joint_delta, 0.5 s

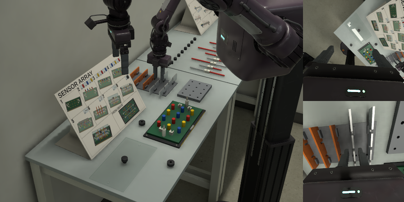R joints 22 97 -86 94 -25 3 44, 193 -565 909, 0 0 -100, -70 71 0, 25. L joints 131 1 -117 74 -78 46 159, 512 -12 1336, 0 0 -100, 0 -100 0, 110. Torso joints 935. Base. Camera 764 1111 1967, -25 -79 -56, -95 30 0

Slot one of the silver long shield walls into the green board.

R490466494467516497499500 L500499500499500500500500
